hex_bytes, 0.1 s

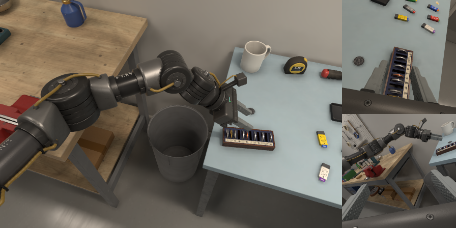R 116 476 -167, -32 7 94, 90 34 28, 110. L 210 607 393, 76 64 -8, -10 0 -100, 42. Camera 708, -2 83 56, 100 2 0

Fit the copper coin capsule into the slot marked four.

8008008008008008000007AE8248917E68008119DD
